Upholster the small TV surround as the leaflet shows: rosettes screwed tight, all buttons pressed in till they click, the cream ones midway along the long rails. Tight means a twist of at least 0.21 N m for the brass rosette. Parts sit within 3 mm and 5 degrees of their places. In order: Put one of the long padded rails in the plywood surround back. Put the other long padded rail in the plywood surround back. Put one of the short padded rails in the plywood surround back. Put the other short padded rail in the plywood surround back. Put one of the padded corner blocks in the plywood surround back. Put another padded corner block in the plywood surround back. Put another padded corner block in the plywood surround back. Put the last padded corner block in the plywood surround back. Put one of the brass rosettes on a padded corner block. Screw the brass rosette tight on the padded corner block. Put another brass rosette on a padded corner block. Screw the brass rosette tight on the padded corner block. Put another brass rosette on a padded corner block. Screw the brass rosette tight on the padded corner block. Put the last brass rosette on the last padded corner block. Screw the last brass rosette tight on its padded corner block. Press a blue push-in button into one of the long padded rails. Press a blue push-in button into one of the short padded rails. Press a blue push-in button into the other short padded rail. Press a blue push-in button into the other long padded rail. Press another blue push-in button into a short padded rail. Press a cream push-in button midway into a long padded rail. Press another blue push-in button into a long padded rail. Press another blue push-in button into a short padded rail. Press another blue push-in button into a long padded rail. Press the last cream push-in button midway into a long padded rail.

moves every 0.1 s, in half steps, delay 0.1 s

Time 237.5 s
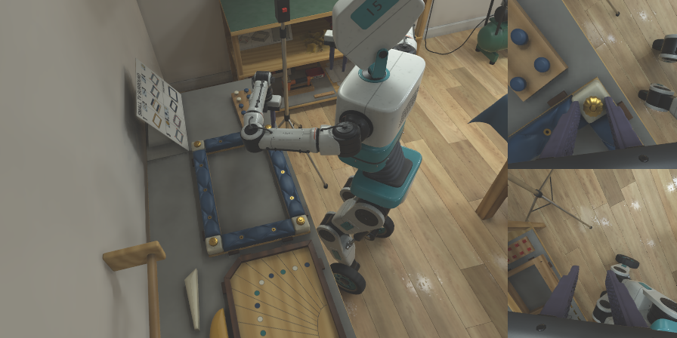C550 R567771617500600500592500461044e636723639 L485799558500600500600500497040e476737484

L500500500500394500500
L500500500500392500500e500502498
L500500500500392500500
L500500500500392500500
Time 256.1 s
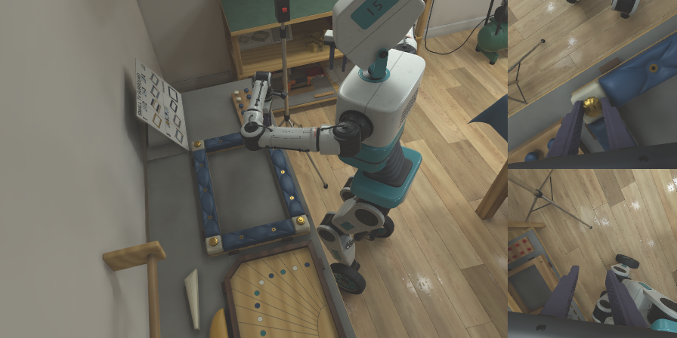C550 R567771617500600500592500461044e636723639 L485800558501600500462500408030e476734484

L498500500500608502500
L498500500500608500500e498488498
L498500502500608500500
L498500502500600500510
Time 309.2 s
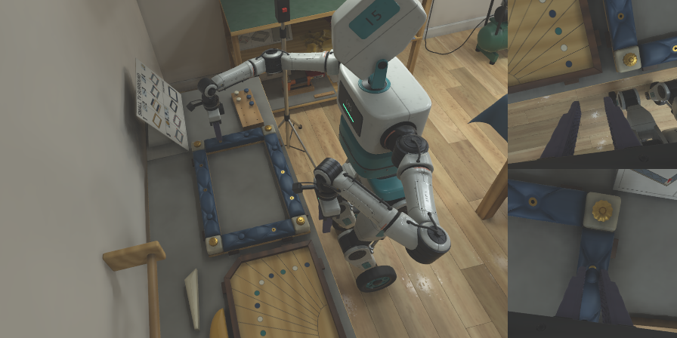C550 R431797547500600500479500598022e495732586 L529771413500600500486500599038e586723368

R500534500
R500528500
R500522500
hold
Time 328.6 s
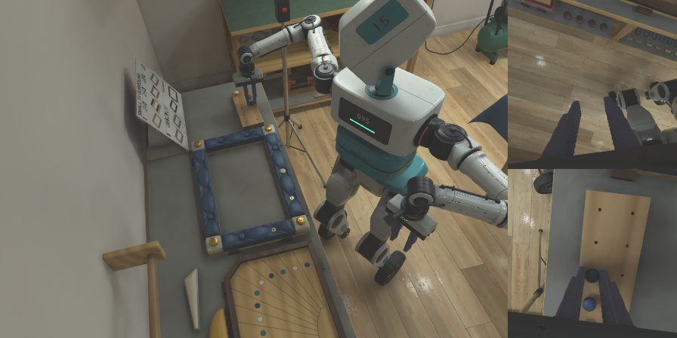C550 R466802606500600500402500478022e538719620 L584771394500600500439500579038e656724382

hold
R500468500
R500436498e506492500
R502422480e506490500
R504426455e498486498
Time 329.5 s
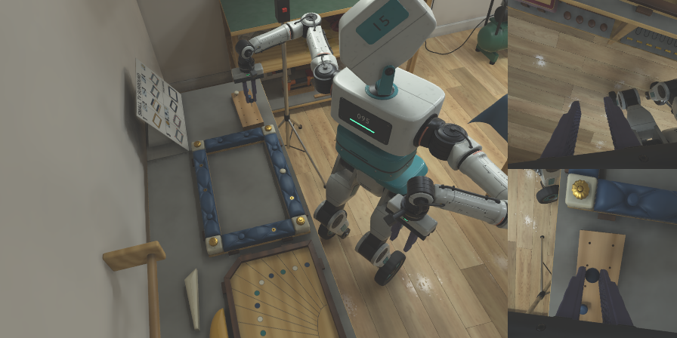C550 R468785583500600501402500478022e534716619 L584771394500600500439500579038e656724382

R514504378e435508487
R516504378e424506480
R520504378e418510475
R526502379e413518469
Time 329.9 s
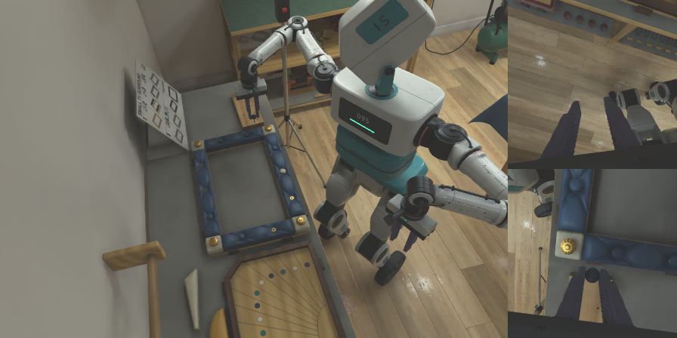C550 R472785556500600501402500478022e517717615 L584771394500600500439500579038e656724382

R530502381
R532502383
R537504385
R539504384
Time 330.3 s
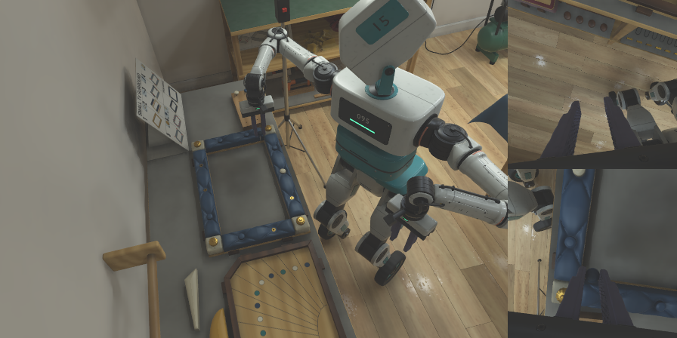C550 R479786530500600501402500478022e495723603 L584771394500600500439500579038e656724382

R541502384
R543502386
R545502386e423526376
R547502386e437518369
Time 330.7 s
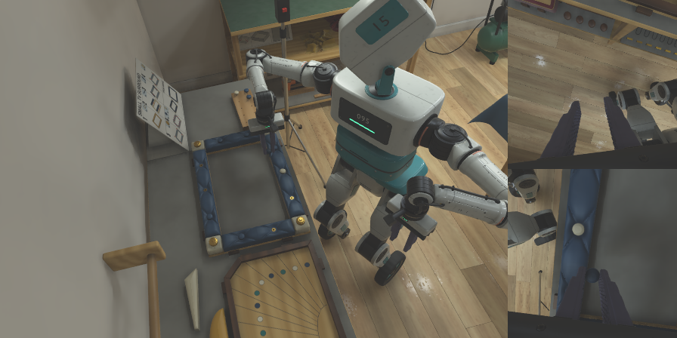C550 R488787505500600501402500478022e474730577 L584771394500600500439501579038e656724382

R547502386
R549502388498500498500
R551502391
R548502398
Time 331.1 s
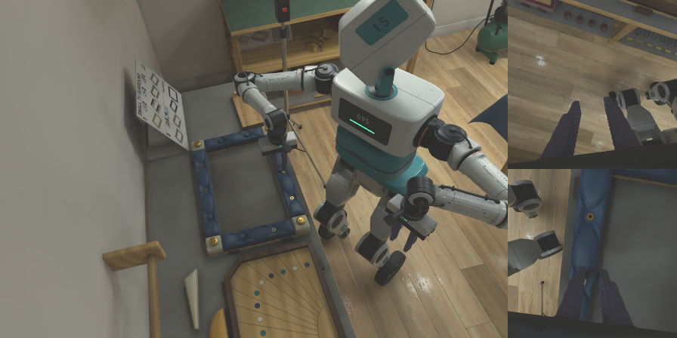C550 R499787480500600501402501479022e467734546 L584771394500600500439501579038e655724382

R539502416
R529502439
R515502467
hold
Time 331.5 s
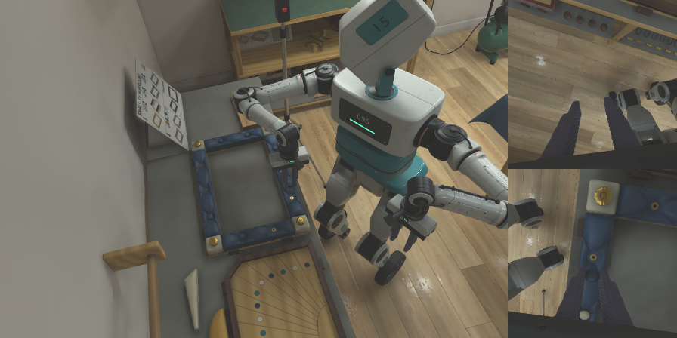C550 R505787466500600501402500479022e468735530 L584771394500600500439500579038e655724382

R500500500
hold
R500502500
R501516492
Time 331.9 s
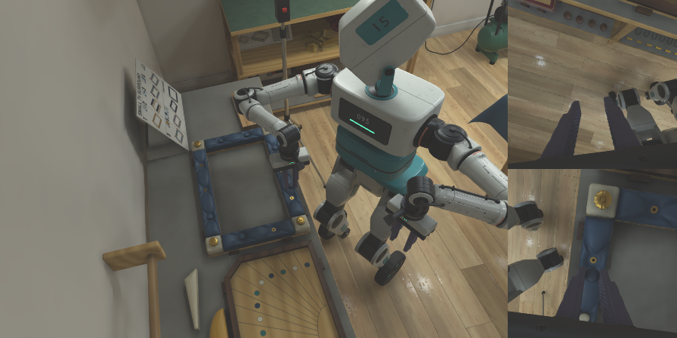C550 R505787466500600500402500478022e468735530 L584771394500600500439500579038e656724382

R501532486
R501534490
R500528496
R500528500
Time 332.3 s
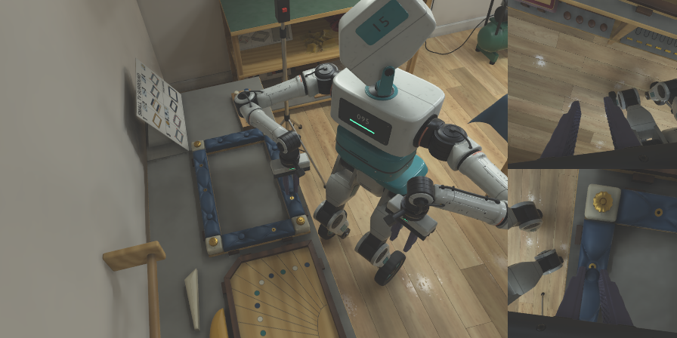C550 R505794464500600500402500478022e469738529 L584771394500600500439500579038e656724382

R500532500
R500534500
R500534500
R498528500
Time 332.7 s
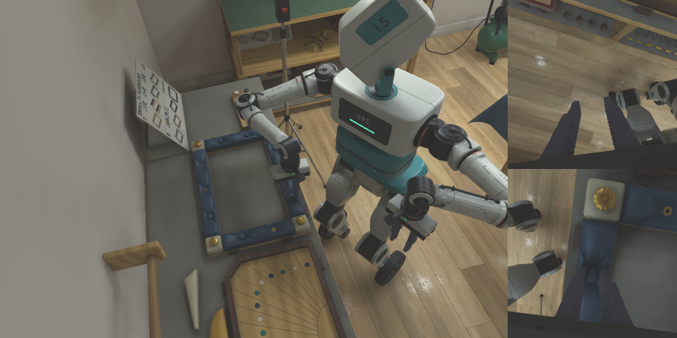C550 R505801464500600500402500478022e469741529 L584771394500600500439500579038e656724382

R498522500
R498516500
hold
R498516502500500500500
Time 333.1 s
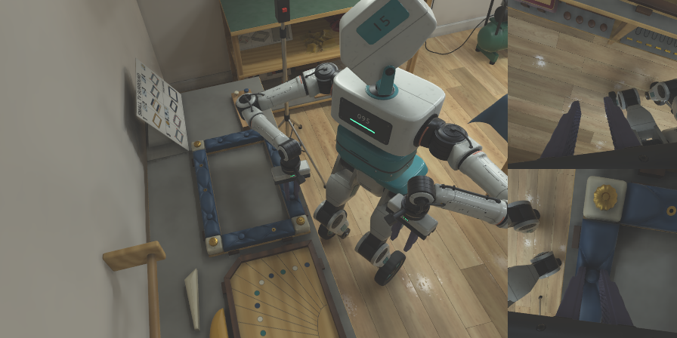C550 R506802464500600500402500478022e469742530 L585771394500600500439500579038e656724382

hold
hold
R498506502
R498496502
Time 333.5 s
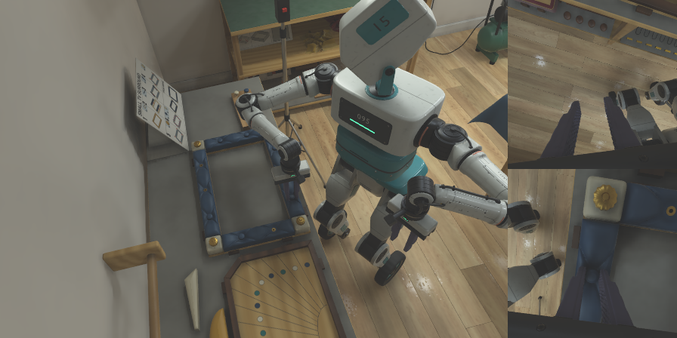C550 R506802464500600499402500478022e469742530 L584771394500600500439500579038e656724382

hold
R498494502
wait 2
R498494502502500500516
hold
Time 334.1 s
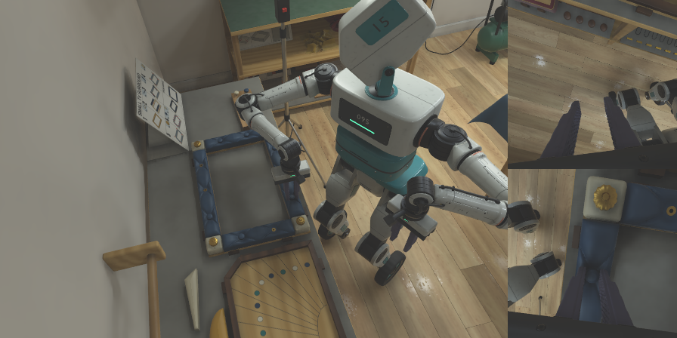C550 R506802464500600500402500478022e469742530 L584771394500600500439500579038e655724382

hold
R500496500500500500500
hold
hold
R500470500
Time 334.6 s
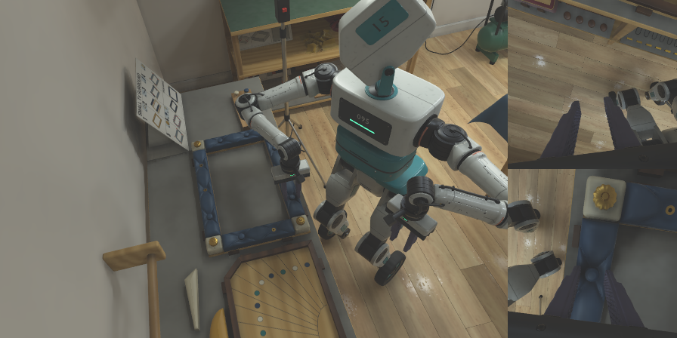C550 R505802464500600500402500478038e469742530 L584771394500600500439500579038e655724382

R497442506
R481448542500496500500
R464470579500492500500
R454486600500490500500
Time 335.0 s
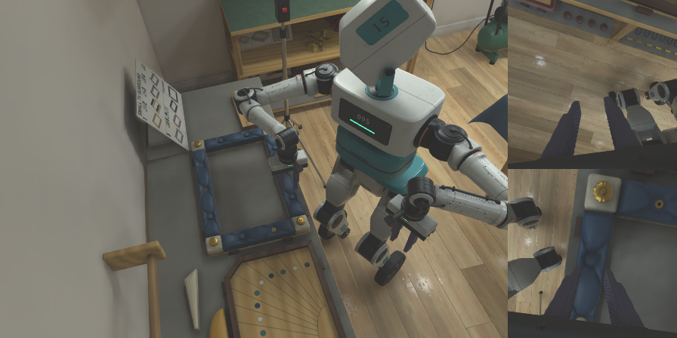C550 R501792473500600499403500476038e467737539 L584771394500600500439500579038e656724382

R453498608502490500500e505482632
R453502610502490500500
R451502612502488500500
R451500612502488500500
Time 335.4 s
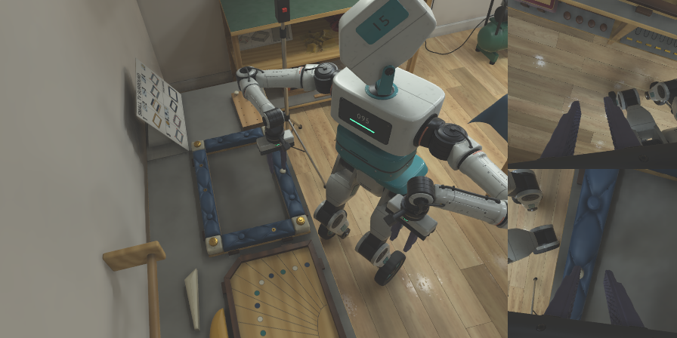C550 R491791497500600499405500467038e472733570 L584771394500600500439500579038e656724382

R453500610502490500500
R455500610502490500500
R455500612502490500500
R459500616502488502500
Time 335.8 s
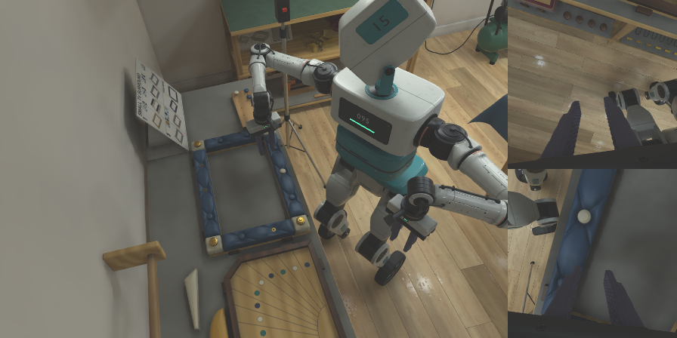C550 R481791522500600500408500460038e488725597 L584771394500600500439500579038e656724382

R461500616502488502500
R465500615502488500500e600468570
R466500617500488500500e597476552
R470500617500488500500e592482543
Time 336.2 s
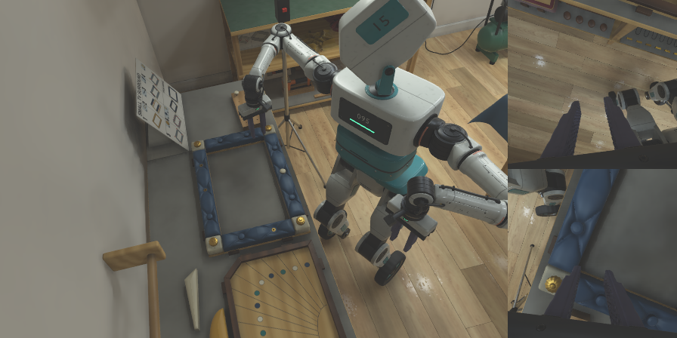C550 R473791548500600499412500452038e511718613 L584771394500600500439500579038e656724382

R474500617502490500500
R476500618502488502500
R478500620502488502500
R482500620502488500500e557494511
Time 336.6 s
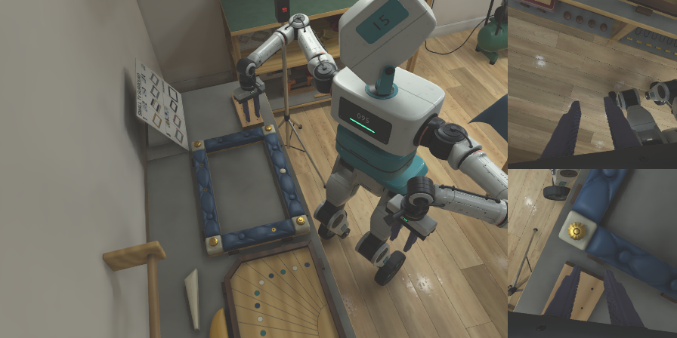C550 R468791574500600499417500445038e528714618 L584771394500600500439500579038e656723382

R486500620502488500500e549498508
R484498620502488500500e541500507
R484500620502488500500e526502504
R486504618502488500500e516504503
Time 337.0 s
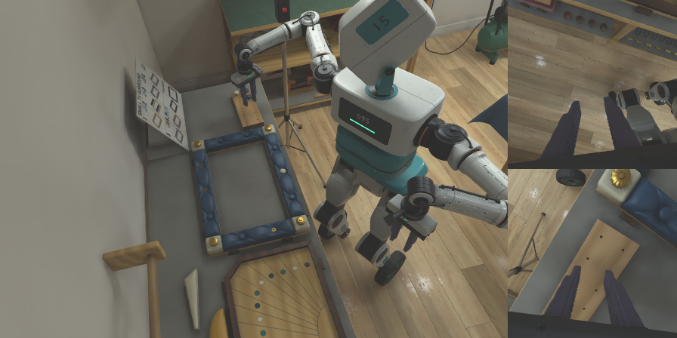C550 R464791600500600499422500437038e536714619 L584771394500600500439500579038e656724382

R487508609502488502500e506506501
R490522577502492502500
R494534545502496500500
R496524518
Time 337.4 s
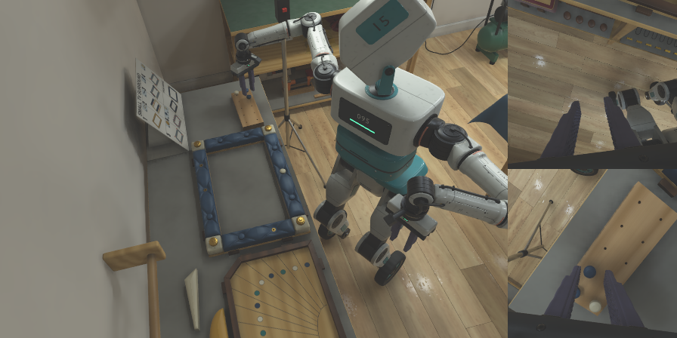C550 R463796618500600499426499433038e537716620 L584771394500600500439500579038e656724382

R498508504
hold
hold
R498514498
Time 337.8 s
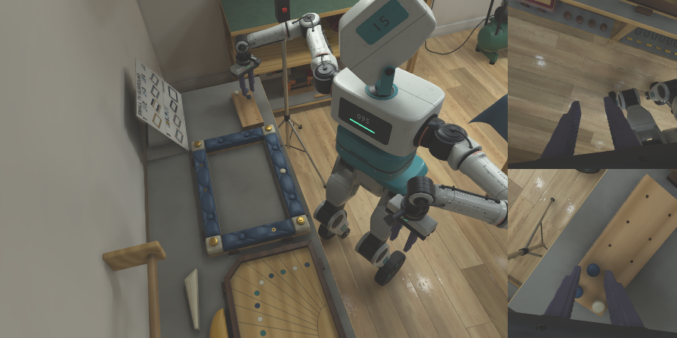C550 R462797619500600500426500433038e536716620 L584771394500600500439500579038e656724382

R498526496
R500526496
R500520498
R500512500
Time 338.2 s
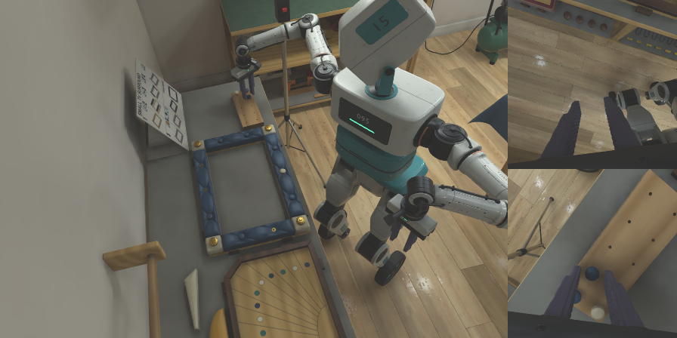C550 R462801618500600500426500433038e535717620 L584771394500600500439500579038e656724382

hold
hold
R500498500502500502462
hold
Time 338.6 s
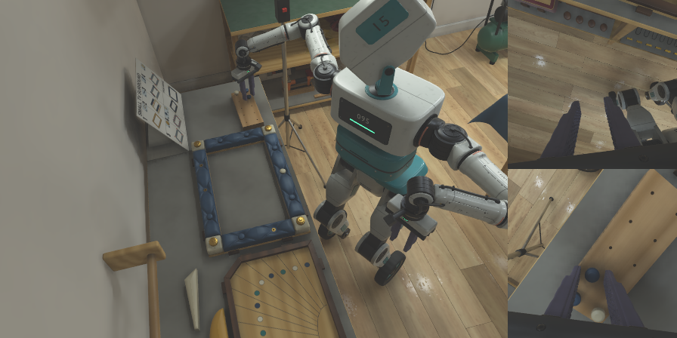C550 R462802618500600500426500433038e535717620 L584771394500600500439500579038e656724382

R500500500500500500500
hold
hold
hold
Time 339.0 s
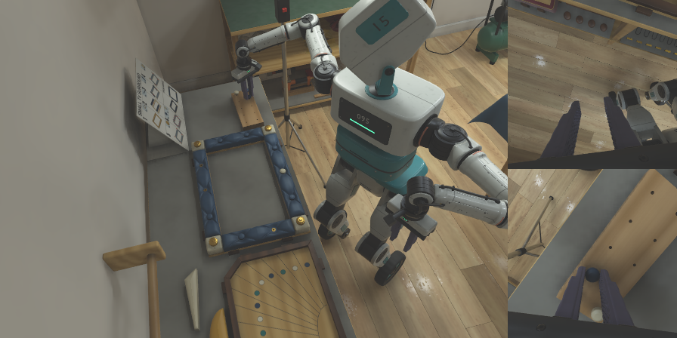C550 R462802618500600500426500433022e535717620 L584771394500600500439500579038e656724382

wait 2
R500468500
R502436496e508488499
R504420480500496500500e510484499
R506422457500492500500e510486499
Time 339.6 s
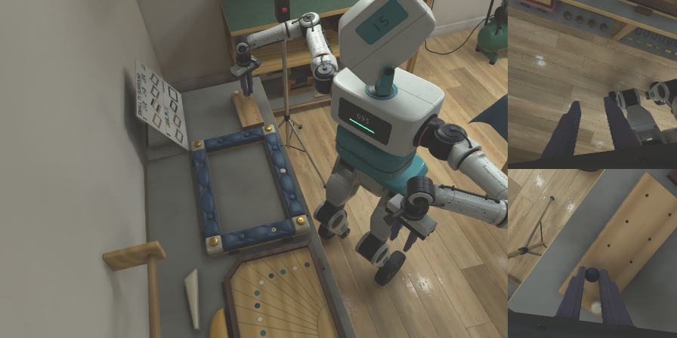C550 R462793617499600501426500432022e537715620 L584771394500600500439500579038e656724382

R510448423500488498500
R513476395500484498500
R514490380500480498500
R516494376498480498500e474504498
